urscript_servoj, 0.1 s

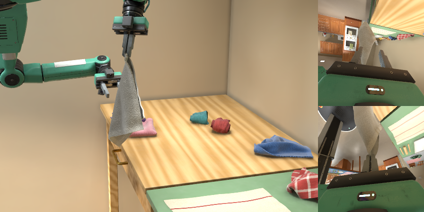R joints 100 10 -109 99 110 -100 26, 456 -41 555, -25 -45 -86, 86 -50 1, 3. L joints -4 22 3 97 92 -87 95, 457 216 346, 8 -94 -33, 100 9 0, 51. Torso joints 884. Base. Camera 153 -1532 846, 25 92 -30, 96 -27 0
servoj([1.7442, 0.1739, -1.8954, 1.7323, 1.9259, -1.7436, 0.4540]) # right
rq_move(248) # right
servoj([-0.0645, 0.3800, 0.0544, 1.6851, 1.6083, -1.5151, 1.6503]) # left
rq_move(138) # left
set_torso([0.884])
set_base([0.000, 0.000, 0.0000])

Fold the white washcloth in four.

servoj([1.7441, 0.1743, -1.8951, 1.7324, 1.9259, -1.7437, 0.4523]) # right
rq_move(245) # right
set_base([0.000, 0.000, -0.0004])
